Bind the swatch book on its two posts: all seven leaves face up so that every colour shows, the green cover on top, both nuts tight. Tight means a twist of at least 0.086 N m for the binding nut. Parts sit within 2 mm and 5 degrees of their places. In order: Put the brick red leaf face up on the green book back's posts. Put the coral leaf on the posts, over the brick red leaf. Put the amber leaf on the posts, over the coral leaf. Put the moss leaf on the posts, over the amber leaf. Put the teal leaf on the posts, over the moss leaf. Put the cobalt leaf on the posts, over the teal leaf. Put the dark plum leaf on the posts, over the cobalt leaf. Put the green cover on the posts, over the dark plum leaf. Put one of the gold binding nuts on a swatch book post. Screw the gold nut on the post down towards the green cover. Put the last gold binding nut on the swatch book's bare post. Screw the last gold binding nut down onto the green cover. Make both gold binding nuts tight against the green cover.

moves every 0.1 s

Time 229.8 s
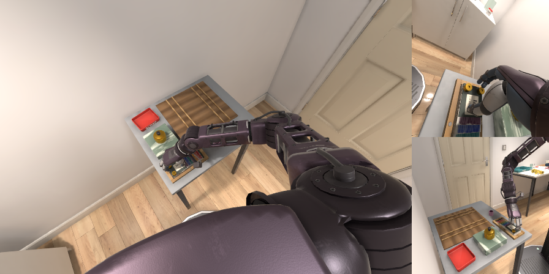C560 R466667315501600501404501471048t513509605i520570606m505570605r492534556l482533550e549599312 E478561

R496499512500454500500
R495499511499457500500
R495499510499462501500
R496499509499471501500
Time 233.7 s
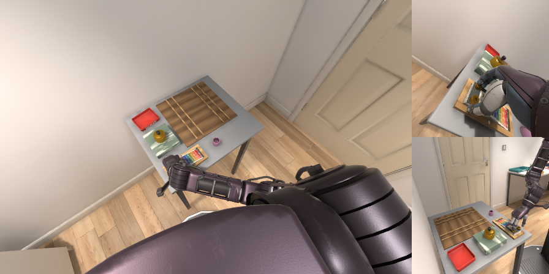C560 R462669311497600503449496586048t513509605i519569606m505570605r492534556l482533550e541624275 E478561

R500516500496501496500m502511502
Ri501507500
R500515501
R500509501i502507500
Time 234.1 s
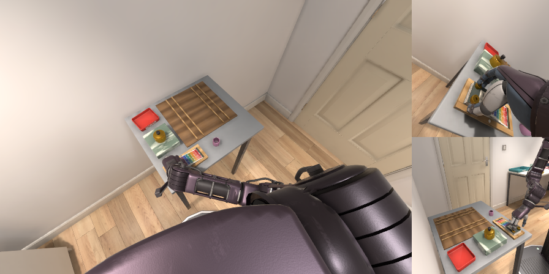C560 R462669311497600503450496587049t513509605i519570606m505570605r492534556l482533550e541624274 E478561

R500502501
R499497502
R499494501i500499500m501508502e500497507
R499495500i499495500m500502501
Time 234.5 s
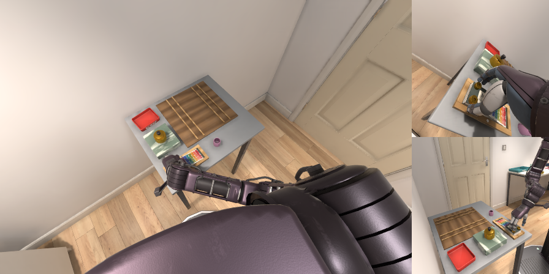C560 R464668310500600500450499587056t513509605i521576606m507579607r492534556l482533550e542624274 E478561

R500498499i499494500m499493500
Rm499491498
Rm499492498
R499500500
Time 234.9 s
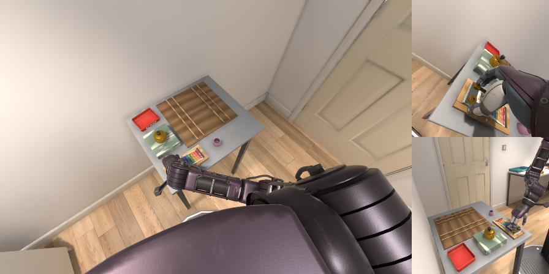C560 R464667310500600500450500587050t513509605i520570606m506572606r492534556l482533550e542623275 E478561

hold
R499500500
R499500501
hold
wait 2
